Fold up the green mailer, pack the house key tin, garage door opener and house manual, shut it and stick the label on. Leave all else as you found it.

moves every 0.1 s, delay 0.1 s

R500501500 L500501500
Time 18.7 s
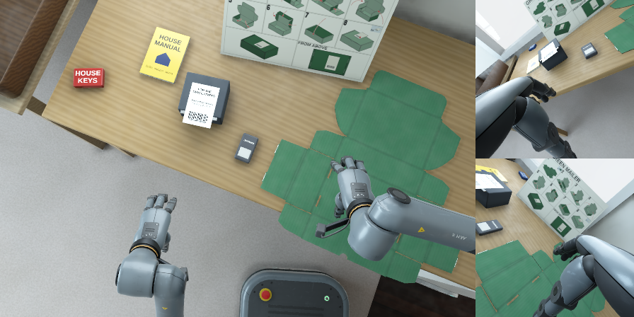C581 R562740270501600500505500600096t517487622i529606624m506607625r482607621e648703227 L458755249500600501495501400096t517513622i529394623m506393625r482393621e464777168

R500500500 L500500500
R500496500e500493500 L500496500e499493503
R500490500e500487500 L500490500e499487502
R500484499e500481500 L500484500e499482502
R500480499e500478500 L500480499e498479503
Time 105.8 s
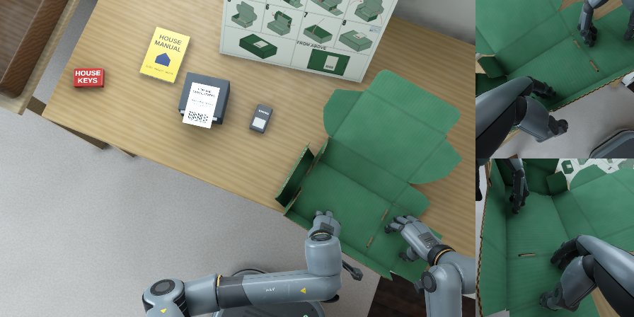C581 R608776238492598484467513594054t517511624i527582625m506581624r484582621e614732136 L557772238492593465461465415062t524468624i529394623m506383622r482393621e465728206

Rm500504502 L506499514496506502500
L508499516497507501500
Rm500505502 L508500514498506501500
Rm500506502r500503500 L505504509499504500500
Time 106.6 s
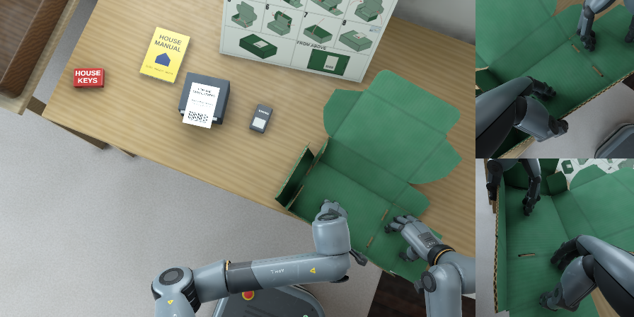C581 R608776238492598484467513594054t517511624i527582625m506581624r484583621e614732136 L560771245486592463453461421058t524467624i529394623m506391624r482393621e470726213

Rm500507502r500501500 Lt501494497
Lt500498498
L499507499t500501498
Rm500508502r500500501 L499508496498498501500t500503500
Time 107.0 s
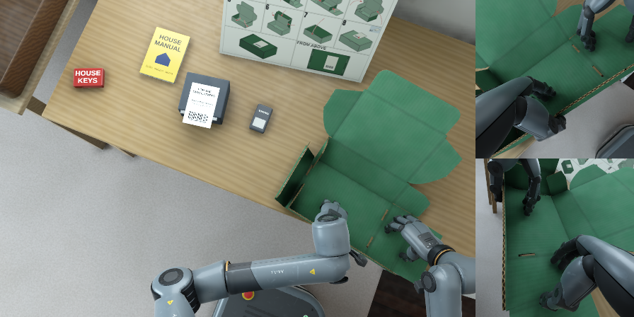C581 R608776238492598484467513594054t517511624i527582625m506581624r484584621e614732136 L560771245486592464453462421052t524461621i529394623m506391624r482393621e470726213

Rr500500501 L498509492497497501500t499507504
Rr500499500 L497509488497496501500t499508505
L497509486497496501500
Rm500509501 L498509485496496501500t500502501
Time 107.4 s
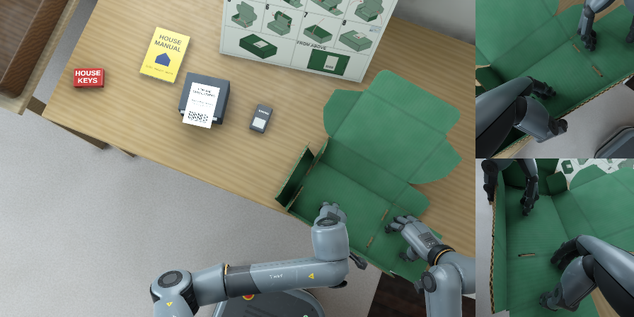C581 R608776238492598484467513594054t517511624i527582625m506581625r484584621e614732136 L560771243488593465456463418062t523468624i529394623m506385623r482393621e469727211

L498509484496495502500t501498499
L499508483496494502500e500503494
L500508486495495501500
Lt500499500
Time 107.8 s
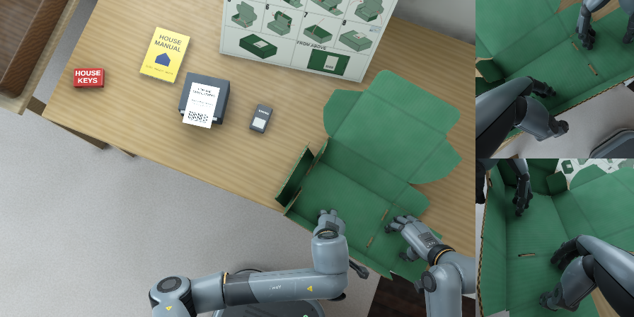C581 R608776238492598484467513594054t517511624i527582625m506582624r484583621e614732136 L560772238491593465462464415065t524469624i529394623m506381621r482393621e468729208

Rm500510502
R501502501500500500500 L501502501500500500500
hold
Rm500508501
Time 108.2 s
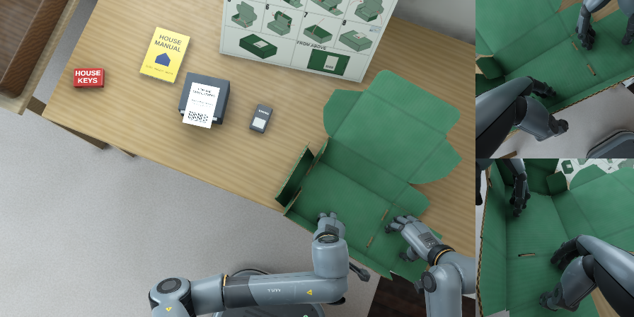C581 R608776238492598484467512594055t517511624i527582625m506584625r484583621e614732136 L560772237492593465464465414062t524468624i529394623m506385623r482393621e468729207

hold
Rm500505500
Rm500504500
Rm500503500 L499504499498500501500
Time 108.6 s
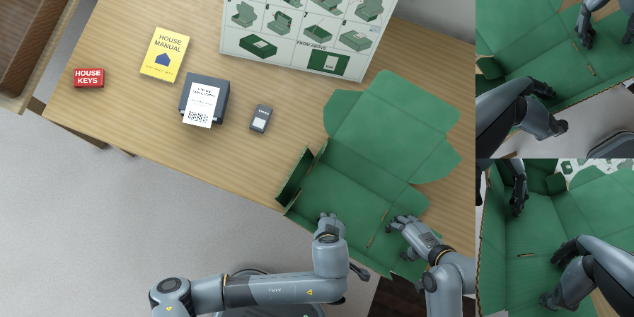C581 R609776238492598484468512594057t517511624i527582625m506586625r484583621e614732136 L560772237493593464464464414061t524468624i529394623m506388624r482393621e468729207

Rm500502501 L498508497496500501500
L499509494496499501500
Rm500501501 L500509492497496501500
Rm500500501 L502509495
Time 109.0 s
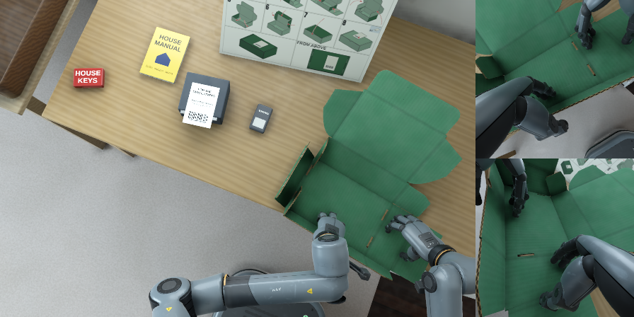C581 R609776238492598484467512594057t517511624i527582625m506586625r484583621e614732136 L560771237493593463465463414061t524468624i529394623m506386623r482393621e468729207

Rm500499500 L503509501496499502500
L502509502
L501509500
Rm500499500
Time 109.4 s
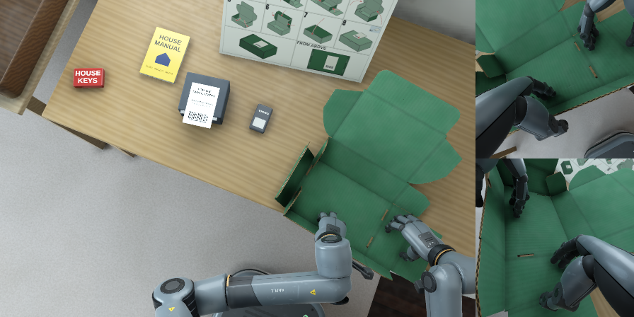C581 R608776239492598484467512594056t517511624i527582625m506585625r484583621e614732136 L561772238493593463468463413060t524468624i529394623m506389624r482393621e470729207

Rm500498500 L500509497496500500500
hold
Rm500497500
R503501498 L500507497
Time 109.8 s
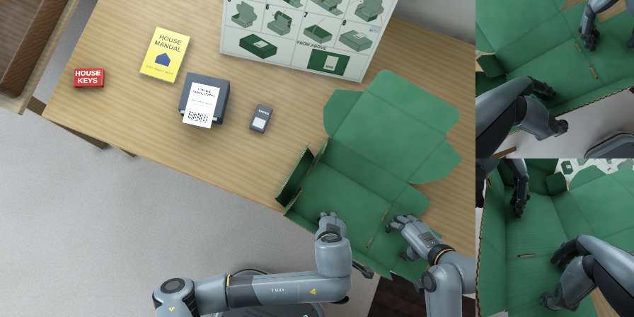C581 R608776238492598484467512594056t517511624i527582625m506584625r484583621e614732136 L561772238494593463468463412059t524468624i529394623m506390624r482393621e470729207

R507497496m500498499 L500504497
R513496492498500501500 L499502497
R519499487 L499501496
R518504487m500501500 L498501495
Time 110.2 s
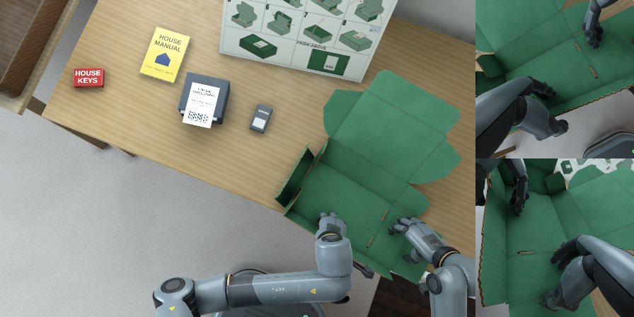C581 R611775236492598483467514594055t517511624i527582625m506582624r484583621e615731135 L561771237493592462468462413060t524468624i529394623m506388624r482393621e470729207

R511507492499500500500 L496502493
R505508496 L495502492
R501507499 L494501491
R501507499m500500501 L495500489
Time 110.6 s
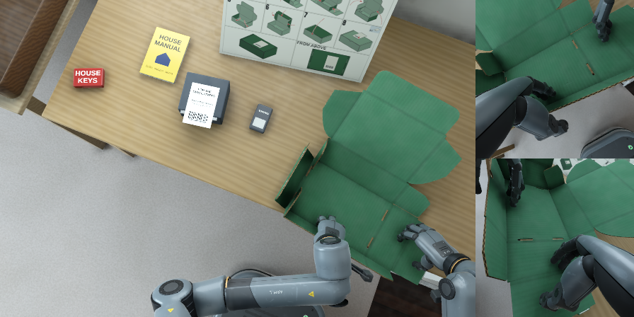C581 R616776233491598482467514593055t517511624i527582625m506582624r484583621e617730132 L560771234493592461468461414060t524468624i529394623m506388624r482393621e469730205

R501507499 L496499488
L496500487
Rm500503501 L497501486
Rr500502501 L499501486
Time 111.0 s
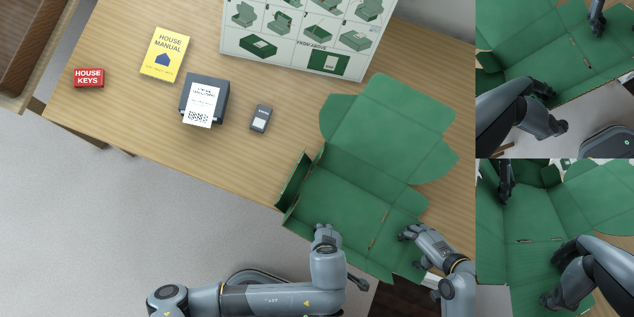C581 R617776233492598483467514594054t517511624i527582625m506580624r484581621e617730132 L558770228493592461468461414060t524468624i529394623m506388624r482390620e466731202

L500501486
Rm500505502r500503501 L500502490
L500502496
Rm500506502
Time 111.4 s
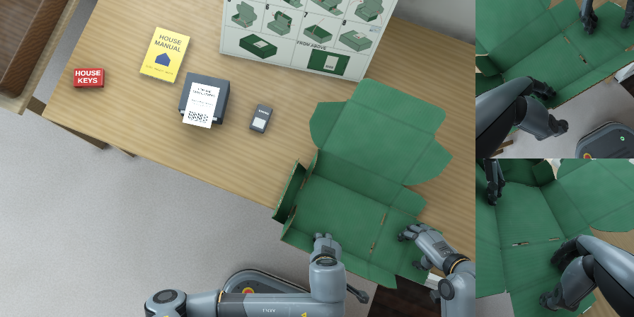C581 R617776233492598483467513594054t517511624i527582625m506580624r484582621e617730132 L557770224493592461468461414061t524468624i529394623m506388624r482391620e465731200

hold
Rr500503500
Rm500507501 L503502506
L506502515500501500500
Rr500503500 L508501522500502500500
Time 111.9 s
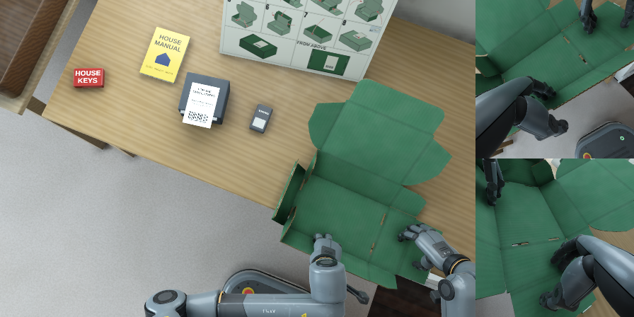C581 R617776233492598483467513594054t517511624i527582625m506581624r484582621e617730132 L558770224493592460468460414060t524468624i529394623m506388624r482392620e466731200

Rm500507502 L508501523
L508502522500502500500t500500499
Rm500508502 L508502522500502500500t500498498
L506504516t500500498e506495512
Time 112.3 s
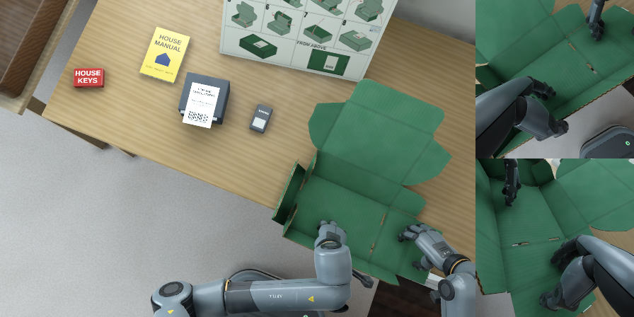C581 R617776232492598483467513594054t517511624i527582625m506581624r484583621e617730132 L561770233492592461465460415061t523469624i529394623m506388624r482393621e470730205

Rm500508502 L503507508t501498498e501497506
Rm500509502 L500509502t501494497
L500509500t502489496
L500510500t502488497
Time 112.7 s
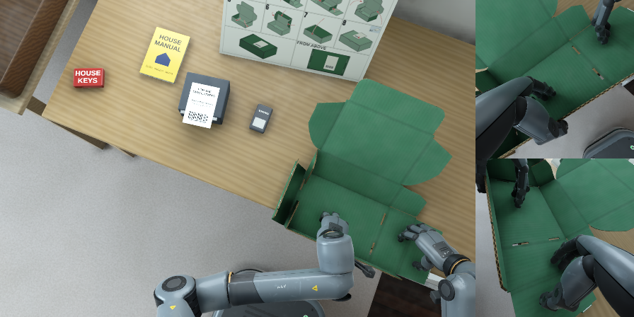C581 R617776232492598483468513594054t517511624i527582625m506582624r484584621e617730132 L562771237492592461464461415060t524468622i529394623m506389624r482393621e471729208

Rr500500501 Lt501491498
Rm500509502 Lt500495499m500497500
Lm500496500
R499507501498500501500 Lt500497499m500495499
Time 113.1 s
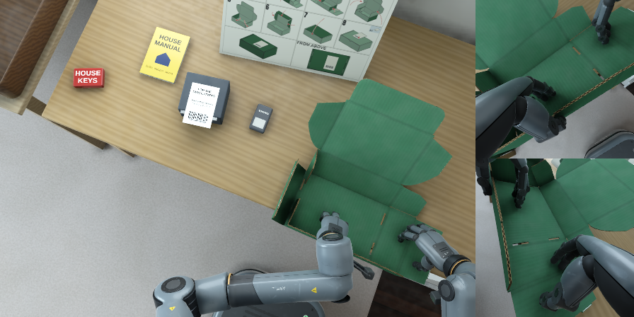C581 R617776232492598483468513594055t517511624i527582625m506582625r484584622e617730132 L562772237492593463464463414053t524462621i529394623m506390624r482393621e471729208

R500500502r500499500 L500509500m500494499
R501487504 L500510500
R503476508499502501500m500505500r500499499
R505473511501506503500m500495499 L499511499
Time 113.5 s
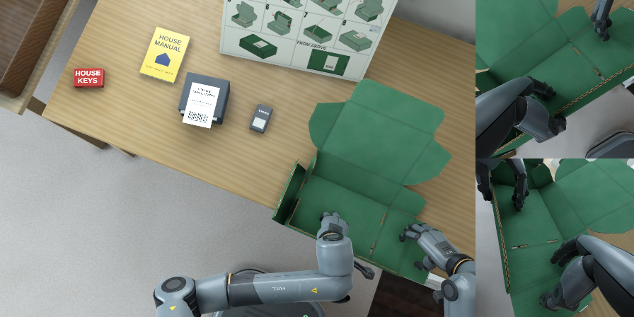C581 R617770234491598482469514594059t517511624i527582625m506591626r484583621e618730133 L562772238492593463465463414054t524463621i529394623m506391624r482393621e471729208

R507481514503510505500m500493498
R508492515504513507500m500493499
R509499515505515508500
R509501515505516507500
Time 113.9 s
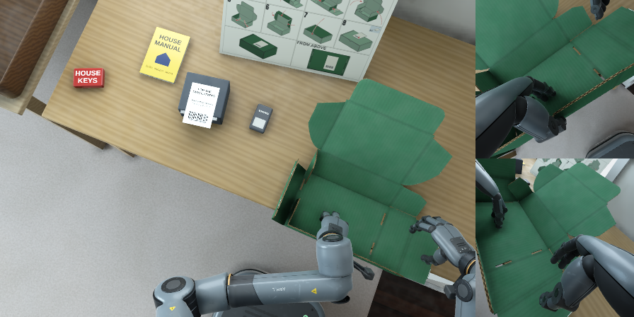C581 R619764239481598489483507598055t517511624i527582625m506583625r484583621e617730135 L562772238492593464465464414054t524463621i529394623m506391624r482393621e470729208

R509501515505516507500
R509501516506516508500
R509501515506516507500
R508501515505516507500
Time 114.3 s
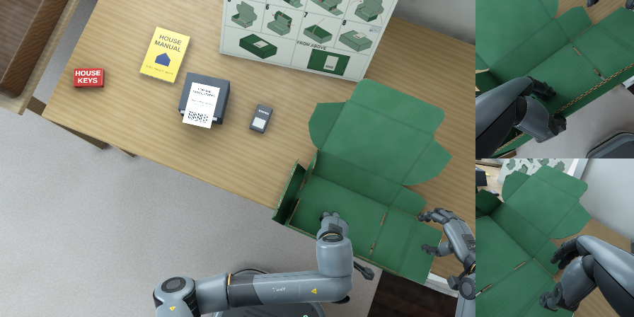C581 R622763245468595504507498600055t517511624i527582625m506582625r484583621e612732135 L562772238492593464465464414054t524463621i529394623m506391624r482393621e470729208

R508501515505517507500
R508501515505516507500
R508501515505516508500
R508501515506516508500e492502501
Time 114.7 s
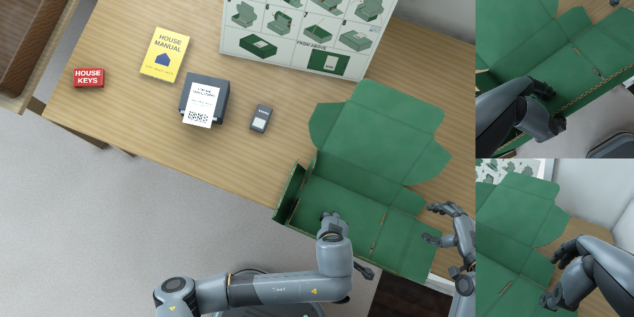C581 R626762253460589522534492594055t517511624i527582625m506582625r484583621e604735138 L562772238492593464465464414054t524463621i529394623m506391624r482393621e470729208

R508502515506516507500e498501498
R508502514505516507500e497501500
R507501515505516507500e494502502
R507501516505517507500e495501502
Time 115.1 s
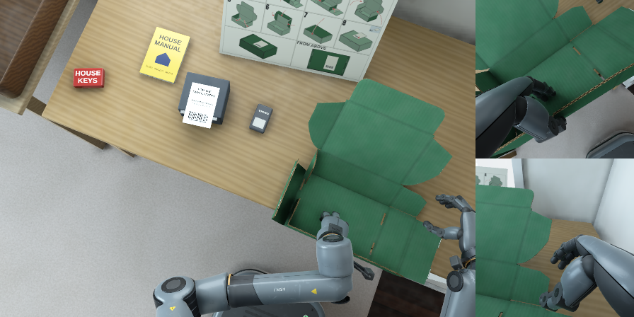C581 R628761258458583537554490583055t517511624i527582625m506582625r484583621e603735138 L562772238492593464465464414054t524463621i529394623m506391624r482393621e470729208

R508502517505516507500e496501505
R508502518505515507500e495500509
R512505526503510504500e505497518
R516507537500504500500e516492532
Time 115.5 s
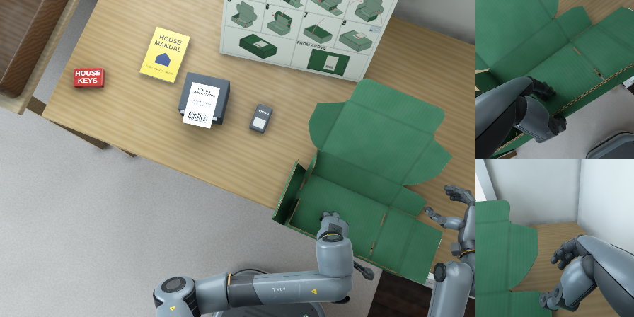C581 R632761266460575552573491568055t517511624i527582625m506582625r484583621e601736140 L562772238492593464465464414054t524463621i529394623m506391624r482393621e470729208

R520513543
R521521544500499500500
R514524530504499500500
R504523509508499498500
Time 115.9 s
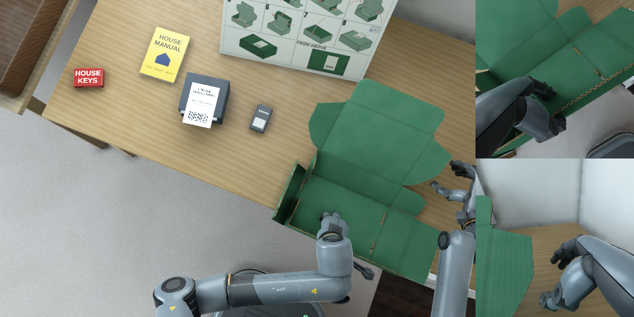C581 R639766284460575553573491568055t517511624i527582625m506582625r484583621e608731156 L562772238492593464465464414053t524463621i529394623m506391624r482393621e470729208

R494520489510499497500
R487515475511500496500
R485508470508500496500
R487501471
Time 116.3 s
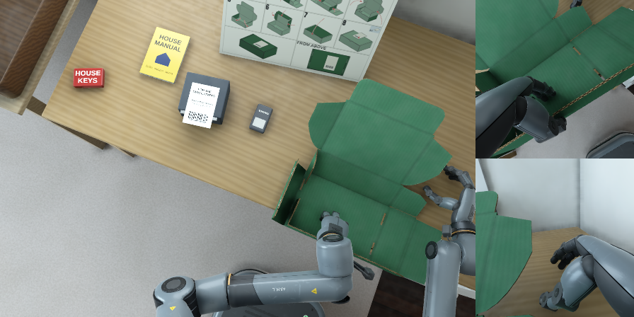C581 R635772276464568564571476566054t517512624i527582625m506582625r484583621e604734147 L562772238492593464465464414054t524463621i529394623m506391624r482393621e470729208

R488496479498499503500
R489495487492498510500t500498500
R488495492490498514500
R485498492492498514500t501498500
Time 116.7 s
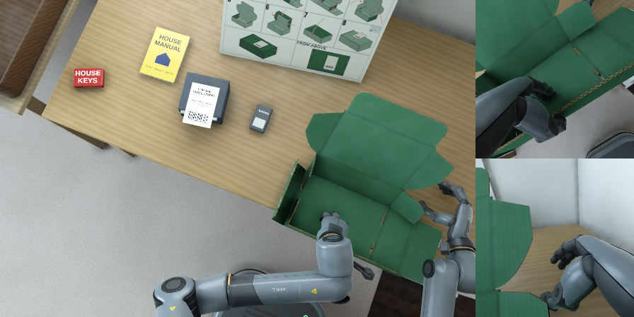C581 R630769268455568558572490568054t516512624i527582625m506582625r484583621e603735140 L562772238492593464465464414054t524463621i529394623m506391624r482393621e470729208

R480502492495498514500
R476504492498499514500
R474506495500499515500
R474506499501498517500
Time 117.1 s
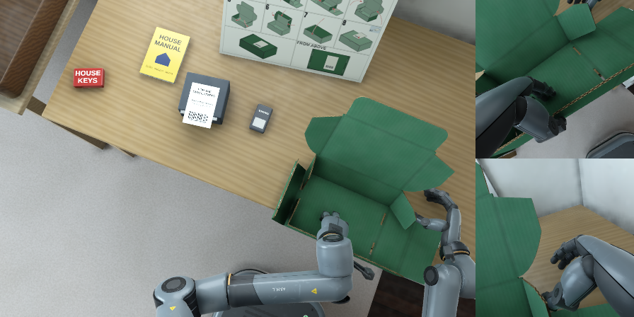C581 R619769264440559554571508570055t517511624i527582625m506582625r484583621e602736136 L562772238492593464465464414054t524463621i529394623m506391624r482393621e470729208

R481505502501498514500
R492504502
hold
hold
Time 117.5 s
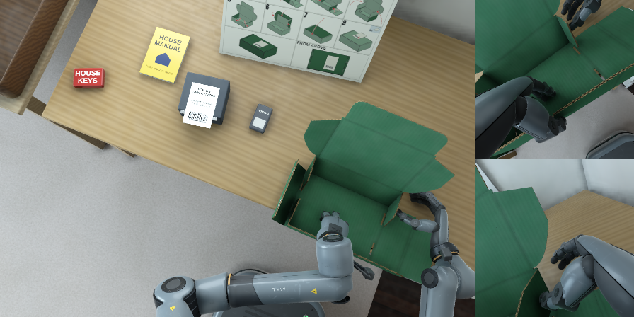C581 R614770264432550553568516572055t517511624i527582625m506582625r484583621e602736135 L562772238492593464465464414054t524463621i529394623m506391624r482393621e470729208

Rt500498500
hold
R501503503
R502504504
hold
R501504502
hold
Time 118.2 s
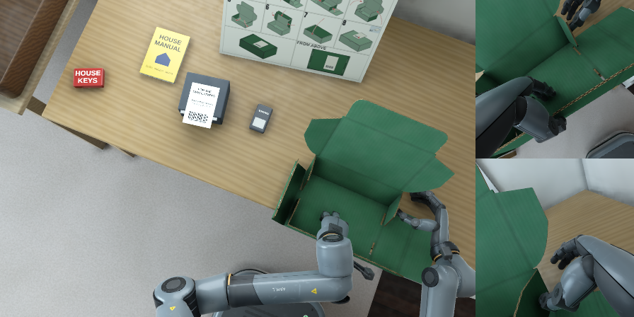C581 R614770264432551553568516572056t517510624i527582625m506582625r484583621e602736136 L562772238492593464465464414054t524463621i529394623m506391624r482393621e470729208

hold
R494503505500498504500t500504500i500496500m500496500r500496500
R487503509500495508500t500510500i499491500m500490500r501491500
R485503511501494509500t500512500i499488500m500488500r501488500
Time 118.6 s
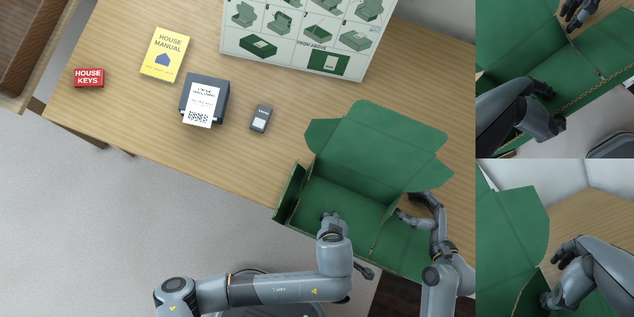C581 R612770265429548552566519573051t516512623i527580625m506580625r484581621e602735137 L562772238492593464465464414054t524463621i529394623m506391624r482393621e470729208

R485504511501495508500t501511500i499488500m500488500r501488500
R487504511500496507500t501510500i499488500m500487500r501488500
R489503511500496506500t501509500i499489500m500489500r501488500
R491502511500497505500t500504500i500501499m500494499r500495500
